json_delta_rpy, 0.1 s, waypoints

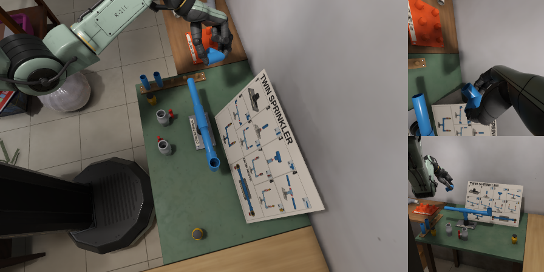R 749 185 261, 6 -62 -78, 91 35 -21, 46, tips 20 24 149, 30 88 150, 9 88 150, -14 51 68. Base. Camera 595 -270 821, 8 34 -94, 96 -28 -2

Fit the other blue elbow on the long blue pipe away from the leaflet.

{"arm": {"position": {"x": -8.2, "y": 7.6, "z": -10.0}, "rotation": {"roll": -6.4, "pitch": 3.1, "yaw": 10.7}, "grip": 0.27, "thumb": {"thumb_x": 0.8, "thumb_y": 13.8, "thumb_z": -2.1}, "index": {"index_x": -0.9, "index_y": -7.8, "index_z": -1.2}, "middle": {"middle_x": -0.3, "middle_y": -9.4, "middle_z": -2.4}, "ring": {"ring_x": 0.0, "ring_y": 0.0, "ring_z": -0.1}}}
